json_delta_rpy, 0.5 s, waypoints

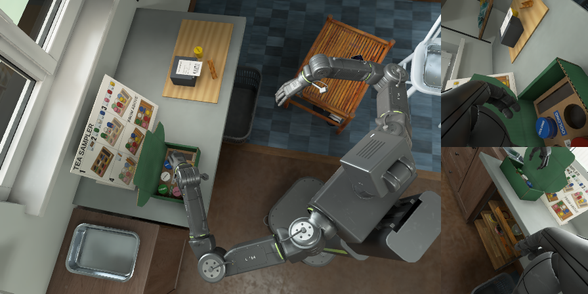R 453 -196 945, 0 0 -100, 45 89 0, 81, tips 13 -10 103, 18 89 104, 3 90 105, -11 90 102, -24 88 86. L 594 335 973, 26 36 -90, -82 57 -1, 47, tips 13 -10 105, 20 -69 105, 5 -69 105, -8 -34 55, -18 -33 50. Base. Camera 192 331 2095, 28 -14 -95, -71 -70 -10

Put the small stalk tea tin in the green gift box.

{"right": {"position": {"x": -0.3, "y": 0.7, "z": 0.2}, "thumb": {"thumb_x": -0.1, "thumb_y": 0.1, "thumb_z": 0.0}, "index": {"index_x": 0.0, "index_y": -0.1, "index_z": 0.0}, "middle": {"middle_x": 0.0, "middle_y": -0.1, "middle_z": 0.0}, "ring": {"ring_x": 0.0, "ring_y": -0.1, "ring_z": 0.0}, "little": {"little_x": 0.0, "little_y": -0.1, "little_z": 0.0}}, "left": {"position": {"x": -0.3, "y": 0.7, "z": -0.1}, "rotation": {"roll": -0.1, "pitch": -0.1, "yaw": 0.0}, "thumb": {"thumb_x": 0.1, "thumb_y": -0.3, "thumb_z": -0.1}, "index": {"index_x": 0.0, "index_y": -0.7, "index_z": 0.0}, "middle": {"middle_x": 0.0, "middle_y": -0.1, "middle_z": 0.0}, "ring": {"ring_x": 0.0, "ring_y": -0.1, "ring_z": -0.7}, "little": {"little_x": 0.4, "little_y": -0.3, "little_z": -0.8}}, "base": {"forward": 47.1, "left": -12.0, "turn_left": -5.5}}
